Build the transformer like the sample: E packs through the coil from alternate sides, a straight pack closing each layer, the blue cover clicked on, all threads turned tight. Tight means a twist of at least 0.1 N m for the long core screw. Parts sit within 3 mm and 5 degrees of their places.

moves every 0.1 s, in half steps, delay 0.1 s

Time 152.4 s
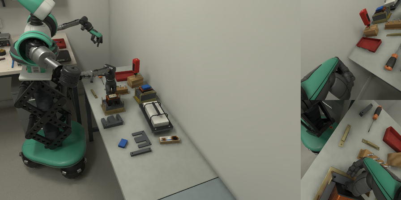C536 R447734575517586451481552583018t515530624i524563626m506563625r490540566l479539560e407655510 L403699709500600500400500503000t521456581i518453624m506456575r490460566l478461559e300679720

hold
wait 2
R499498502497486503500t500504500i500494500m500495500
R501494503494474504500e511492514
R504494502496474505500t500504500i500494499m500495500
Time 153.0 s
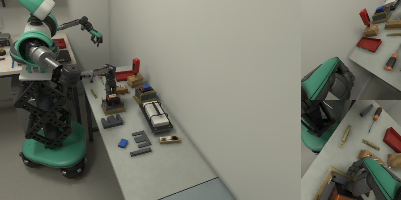C536 R448733575519585451475553581014t515532624i524560626m506561626r490540566l479539560e408655511 L403699709500600500400500503000t521456581i518453624m506456575r490460566l478461559e300679720

R503498499497482503500t500504500m500497499
R503502495497490503500t500501499i500498499m500499499
R503502495499496502500t500507498i499496499m500496498r500500498l500501499
R502500496t499500500i500501500m500501500r500500499l500501500
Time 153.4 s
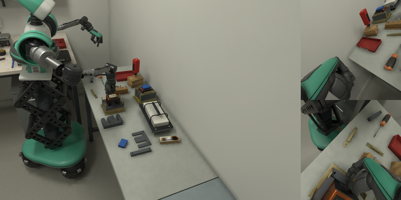C536 R448733574523584451464554576006t515536624i524556625m506557625r490540566l479539560e409654512 L403699709500600500400500503000t521456581i518453624m506456575r490460566l478461559e300679720

Rt500506499i499498500m500498500r500500499l500500499
Rt501505498i499498499m500498499r500501498l501500498
Rt501507498i499496499m500497499r500500497
Rt500502500i500498500r500500497l501500497
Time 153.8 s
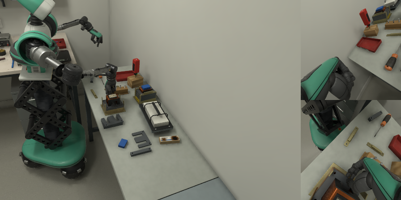C536 R449733574523584452464554576000t516543622i523554624m506554623r490540563l479539557e409654512 L403699709500600500400500503000t521456581i518453624m506456575r490460566l478461559e300679720

Ri500499500r500500497
R497496501t500499500
R492480512t500494501i500505500m500506501r500501500
R490458522t500484502i501513501m500515502r500500502l500500502
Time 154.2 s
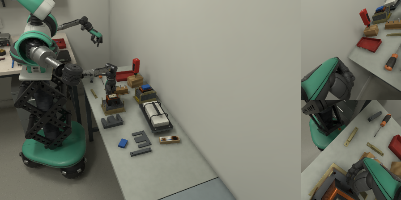C536 R448732575523584452464554576000t515542622i523553625m506554624r490540561l479539555e409654512 L403699709500600500400500503000t521456581i518453624m506456575r490460566l478461559e300679720

R492430518502506501500t500478502i500517501m500520502l500500503
R497412501504514502500t499482501i500517501m500516501r500500502l500500503
R511412467512532503500i500511500r500500502
R524426438519548507500t500496500r500500502l500500502
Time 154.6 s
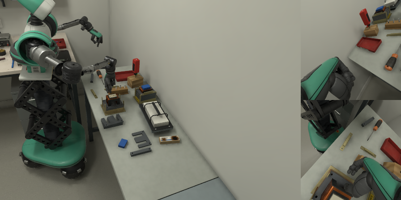C536 R447717577519586452470551580038t515520625i523573626m506575626r490540563l479539558e407649508 L403699709500600500400500503000t521456581i518453624m506456575r490460566l478461559e300679720

R530456421523558506500r500500502l500500501
R530484419524560505500
R529498418524562500500
R527502418523562497500
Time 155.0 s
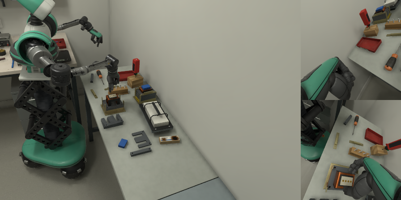C536 R452709561498594465506535593043t515518625i524576626m506576626r490540566l479539560e394648495 L403699708500600500400500503000t521456581i518453624m506456575r490460566l478461559e300679720

R526504419522560495500
R524508419522560490500
R524518419521560488500
R524532419519560487500
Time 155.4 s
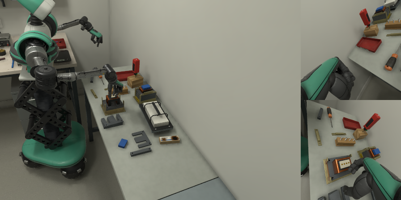C536 R457711544491598484549518585043t515518625i524576626m506576626r490540566l479539560e380646486 L403699709500600500400500503000t521456581i518453624m506456575r490460566l478461559e300679720

R521544420518560484500
R521548421515558481500
R516540437512548483500
R511530457509534489500
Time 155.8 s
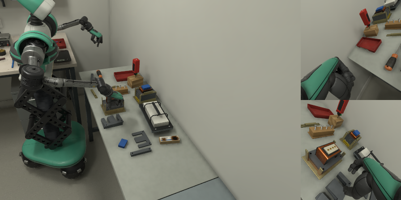C536 R462721526501600500583499555043t515518625i524576626m506576626r490540566l479539560e370644482 L403699708500600500400500503000t521456581i518453624m506456575r490460566l478461559e300679720

R506516478505518494500
R502506492
hold
hold
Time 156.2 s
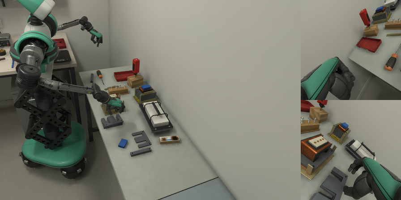C536 R463723523504600502588495548043t515518625i524576626m506576626r490540566l479539560e368644482 L403699709500600500400500503000t521456581i518453624m506456575r490460566l478461559e300679720

R495512502497502501500
R487526505
R480542506499504502500
R477550507
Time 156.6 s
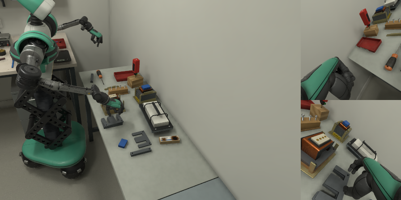C536 R460729524503600501589497546043t515518625i524576626m506576626r490540566l479539560e369644482 L403699709500600500400500503000t521456581i518453624m506456575r490460566l478461559e300679720

R480550506500504500500
R487540505
R492530503
R498522499
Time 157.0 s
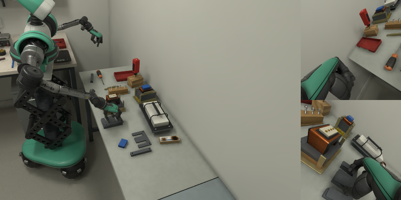C536 R458737525503600501589497545043t515518625i524576626m506576626r490540566l479539560e370645483 L403699709500600500400500503000t521456581i518453624m506456575r490460566l478461559e300679720

R498518499
R500516500
R500510500
hold
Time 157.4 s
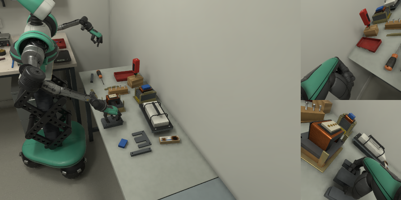C536 R458740525503600501589496545043t515518625i524576626m506575625r490540566l479539560e372646483 L403699709500600500400500503000t521456581i518453624m506456575r490460566l478461559e300679720

hold
R498502499499502502500i500495500m500495500
R496502498499504502500
R497502497500504500500i500495500m500500499
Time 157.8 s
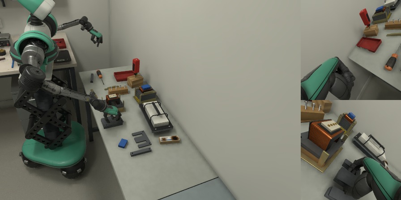C536 R458740525503600501590497544040t515518625i524573626m506573626r490540566l479539560e372646483 L403699709500600500400500503000t521456581i518453624m506456575r490460566l478461559e300679720

R495502496500504500500t500506499i500498499m500498499
R495502496500506500500t501514498i499495499m500495499r500500498l500500498
R496500498499506502500t501520496i499492498m500491498r500500497l501500497
R498500499i499491498m500490497
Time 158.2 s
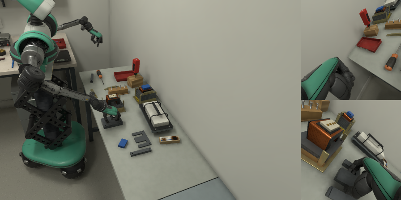C536 R457740524503600501591497540036t515522624i524572625m506573625r490540564l479539558e371646483 L403699709500600500400500503000t521456581i518453624m506456575r490460566l478461559e300679720

Rt502519496i499489498m500488497r500500497l501501497
Rt502519495r500500497
Rt502520495m499489497l500500498
R500500500500500500500r499500497l500500498
